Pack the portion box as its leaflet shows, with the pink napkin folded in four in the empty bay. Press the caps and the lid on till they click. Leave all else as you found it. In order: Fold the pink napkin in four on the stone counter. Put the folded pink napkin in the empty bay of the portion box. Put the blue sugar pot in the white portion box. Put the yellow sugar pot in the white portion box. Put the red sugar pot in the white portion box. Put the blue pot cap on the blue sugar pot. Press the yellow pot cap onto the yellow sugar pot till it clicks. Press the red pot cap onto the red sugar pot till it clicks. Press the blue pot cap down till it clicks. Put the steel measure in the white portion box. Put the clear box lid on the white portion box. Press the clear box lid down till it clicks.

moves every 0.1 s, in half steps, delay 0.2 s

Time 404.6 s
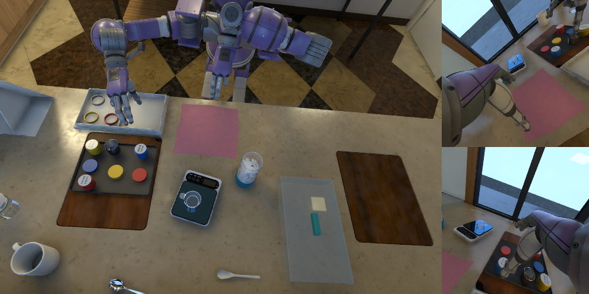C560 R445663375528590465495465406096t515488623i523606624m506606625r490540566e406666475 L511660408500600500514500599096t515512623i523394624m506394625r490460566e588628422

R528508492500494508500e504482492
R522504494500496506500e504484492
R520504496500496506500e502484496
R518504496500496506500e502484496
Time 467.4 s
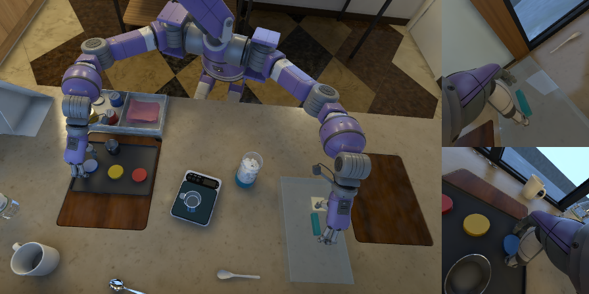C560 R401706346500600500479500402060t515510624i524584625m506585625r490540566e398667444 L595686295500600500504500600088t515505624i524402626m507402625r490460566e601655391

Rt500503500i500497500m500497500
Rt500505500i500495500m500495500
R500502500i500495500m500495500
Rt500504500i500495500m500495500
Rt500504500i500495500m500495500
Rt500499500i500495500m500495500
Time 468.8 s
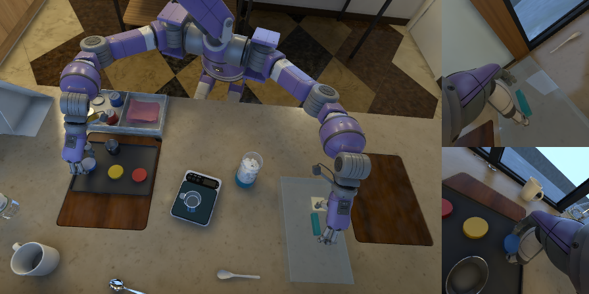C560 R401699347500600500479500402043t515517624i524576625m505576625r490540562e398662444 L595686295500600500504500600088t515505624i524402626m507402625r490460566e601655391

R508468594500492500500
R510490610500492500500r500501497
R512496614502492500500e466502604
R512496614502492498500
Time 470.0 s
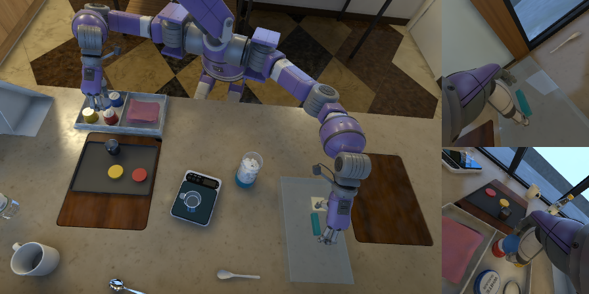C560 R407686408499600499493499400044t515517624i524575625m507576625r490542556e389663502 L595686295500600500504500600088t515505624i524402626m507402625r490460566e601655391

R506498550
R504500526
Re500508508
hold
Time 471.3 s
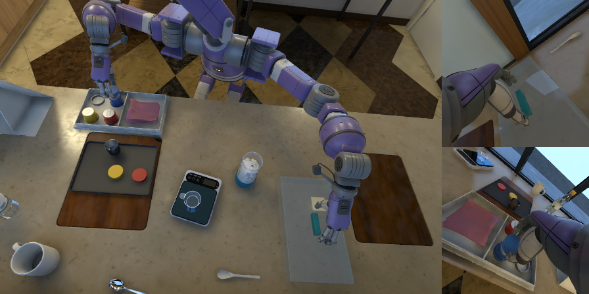C560 R409691421500600500496500400044t515517624i524575625m507576625r490543556e393665514 L595686295500600500504500600088t515505624i524402626m507402625r490460566e601655391

R500530500
R500528500
R500526500
hold
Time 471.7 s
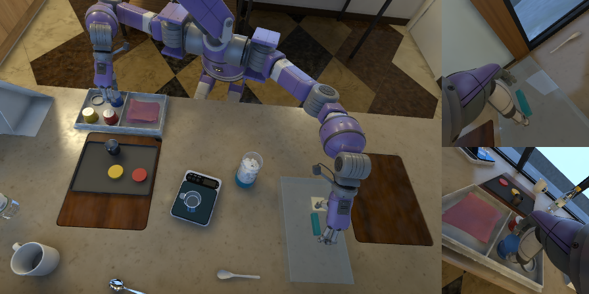C560 R409697421500600500496500400044t515517624i524575625m507576625r490543556e394665517 L595686295500600500504500600088t515505624i524402626m507402625r490460566e601655391

R498514500
R498506502t503538486m499479493
hold
Rt501529491i498485496m499484495
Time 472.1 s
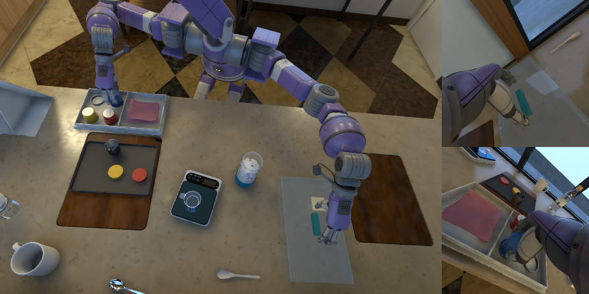C560 R409700421500600500496500400038t518521624i524573625m507575625r490543556e395665517 L595686295500600500504500600088t515505624i524402626m507402625r490460566e601655391

R498500500t500511498i499495499m500494499
R498496500t499500500i500501500m501500500
Rt500499500i500501500m501501500
Rt500499500i500502500m500502500
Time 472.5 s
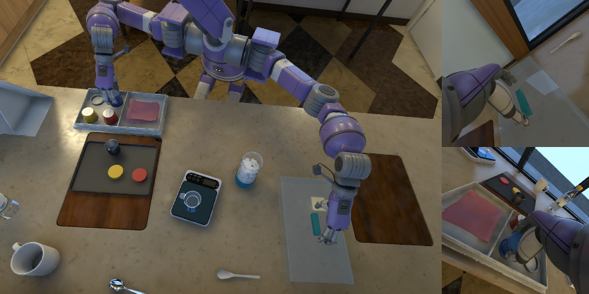C560 R409700421500600500496500400040t518519624i524574625m506576625r490543556e395665518 L595686295500600500504500600088t515505624i524402626m507402625r490460566e601655391

Rt500499500i500502500m500502500
R500494500t500495500i500505500m500505500r500499501
R500470498t499488500i500510500m500511500r500498505
R502448488t498489500i500511500m500511500r500499505
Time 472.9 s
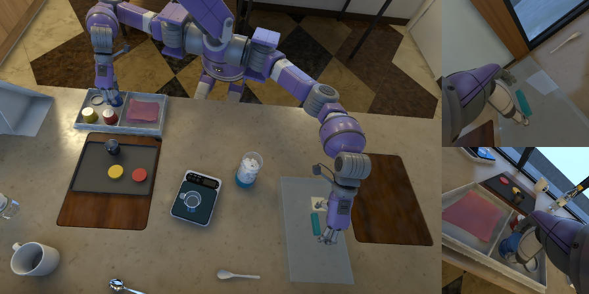C560 R409699421500600500496500400046t518517624i524576625m507578625r490543556e394665517 L595686295500600500504500600088t515505624i524402626m507402625r490460566e601655391

R510452452t498493500i500507500m500506500r500499505
R516476416m499500500r500499505
R520496394t499500500r500499504
R522502390m500499500r500499503
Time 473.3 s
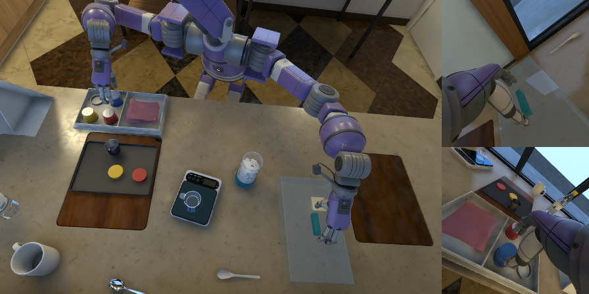C560 R410691415500600500496500400068t516506624i524587625m507589625r490541562e392665511 L595686295500600500504500600088t515505624i524402626m507402625r490460566e601655391

R522504394e488490388
R522504392e496488392
R522504390e506488392
R522506390
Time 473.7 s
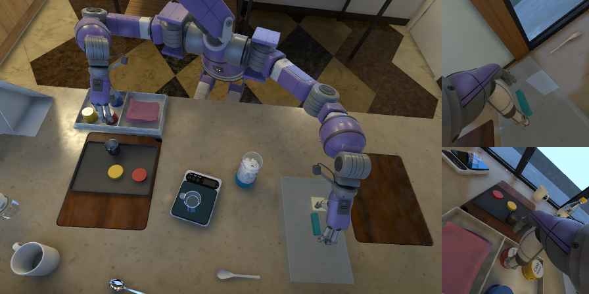C560 R414691393500600501496501400067t515506624i524587625m506588625r490540566e387663487 L595686295500600500504500600088t515505624i524402626m507402625r490460566e601655391

R522504392
R520506392
R520504394
R520504392e540492408
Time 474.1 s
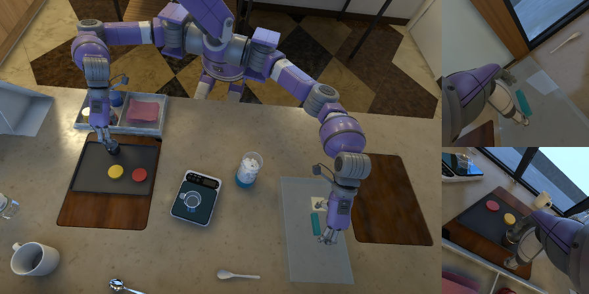C560 R419692371500600501496501400067t515506624i524587625m507588625r490540566e390662465 L595686295500600500504500600088t515505624i524402626m507402625r490460566e601655391

R520504398
R516504412
R512504432
R506502450
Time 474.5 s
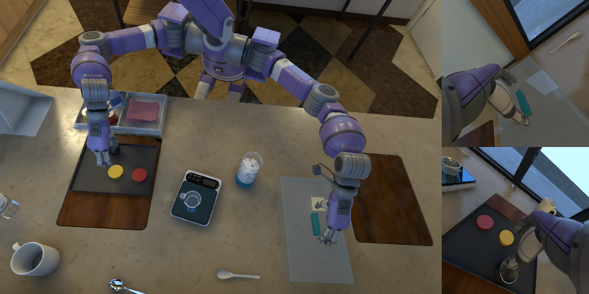C560 R423693350500600501496501400067t515506624i524587625m507588625r490540566e398661445 L595686295500600500504500600088t515505624i524402626m507402625r490460566e601655391

R502500476
R500500492
hold
hold
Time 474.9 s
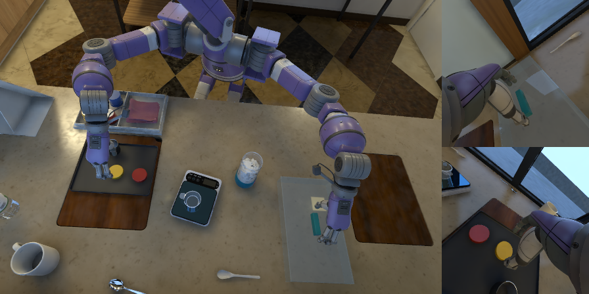C560 R424693342500600501496501400067t515506624i524587625m507588625r490540566e404661436 L595686295500600500504500600088t515505624i524402626m507402625r490460566e601655391

hold
R500520498t500502500i500499500m500499500
R500538498t500511500i499494500m500495500r500500499
R500552498t500503500i500497500m500498500r500500501
R500548500t500509500i500495500m500495500r500500499
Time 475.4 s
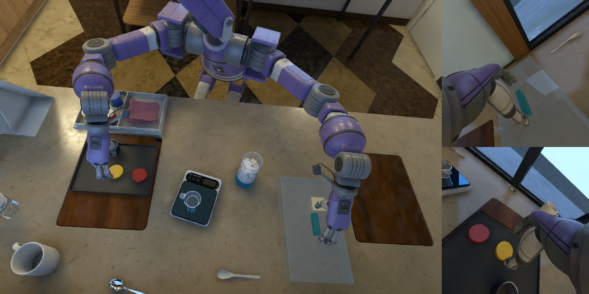C560 R424696341500600500496500400065t515507624i524587625m507587625r490540566e404661436 L595686295500600500504500600088t515505624i524402626m507402625r490460566e601655391

R500542500t500497500i500501500m500499500r500500501
R498532500e496508506
R500518500m500501500
Rm500501500
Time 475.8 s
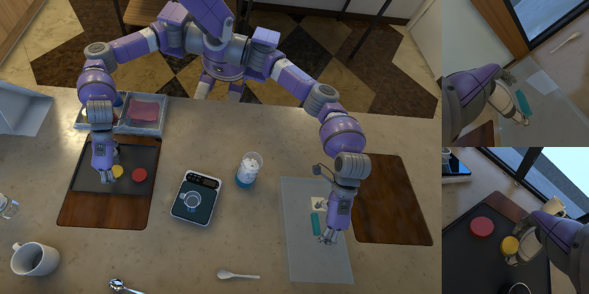C560 R424705341500600500496500400056t515512624i524583625m507583625r490540566e403666437 L595686295500600500504500600088t515505624i524402626m507402625r490460566e601655391

hold
hold
R500502500t500503500i500497500m500497500
Rt500505500i500495500m500495500
Rt500505500i500495500m500495500
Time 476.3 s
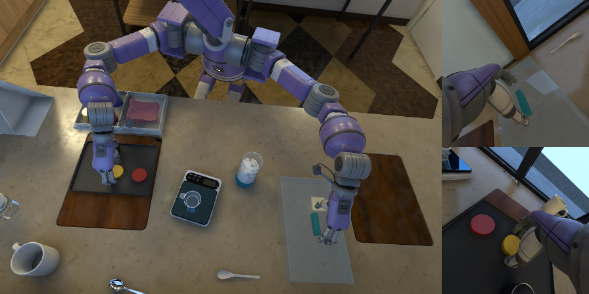C560 R424706341500600500496500400060t515510624i524584625m507584625r490540566e403666437 L595686295500600500504500600088t515505624i524402626m507402625r490460566e601655391

Rt500505500i500495500m500495500
Rt500504500i500495500m500495500
Rt500499500i500495500m500499500
Rt500507499i500497499m500497499r500500499
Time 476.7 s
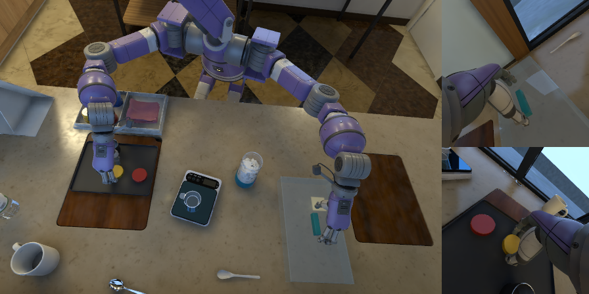C560 R424707341500600500496500400049t515514624i524578625m506578625r490540566e403666437 L595686295500600500504500600088t515505624i524402626m507402625r490460566e601655391

R500494500t502525495i499491498m499490497r500500497
R500468500t503540489i498484497m499483495
R498436502t504542486i498480496m499480494r500500497
R490412516t504541486i498478495m500478493r500500497
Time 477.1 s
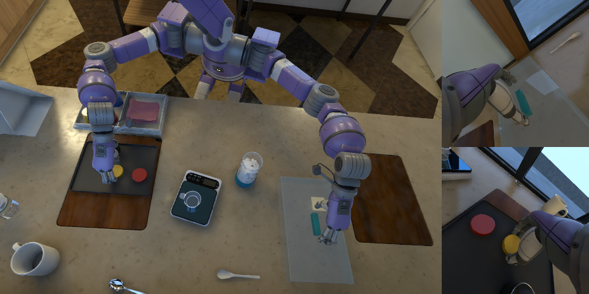C560 R424706341500600500496500400045t515516624i524576625m506577625r490540564e403666437 L595686295500600500504500600088t515505624i524402626m507402625r490460566e601655391

R478410536i498477495r500500497
R458436566r500500497
R444468590t504541485r500501497e450490584
R438490600e448500600
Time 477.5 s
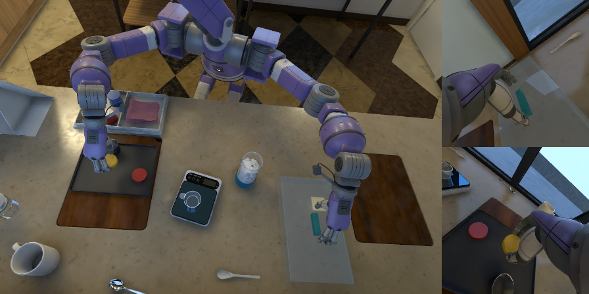C560 R420688348500600500496500400044t515517624i525576625m506576625r490540560e400659442 L595686295500600500504500600088t515505624i524402626m507402625r490460566e601655391

R438496602r500501498e454506604
R438496602e462508606
R438498602r500501498
R438494600
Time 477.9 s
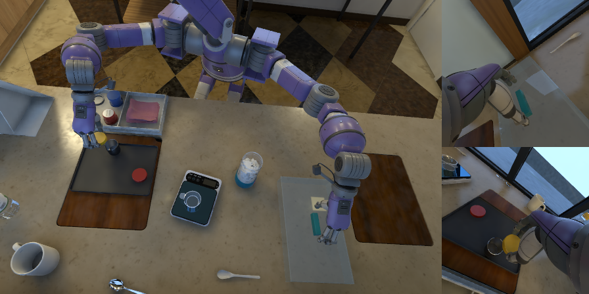C560 R409687366500600499496499400044t515518624i525576625m506576625r490541558e392660457 L595686295500600500504500600088t515505624i524402626m507402625r490460566e601656391

R438496600
R440498596
R448498586
R458498568
